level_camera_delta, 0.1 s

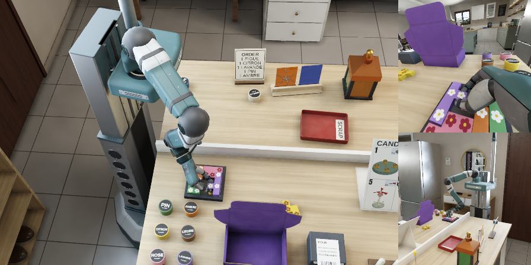R -44 1541 853, 70 70 -13, -18 0 -98, 10, tips 15 30 124, 15 65 125, 7 45 63. Base. Camera 2373, -5 81 59, 100 6 0

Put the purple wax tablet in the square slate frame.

R500500500500500500490t500508498i501492498m500500500
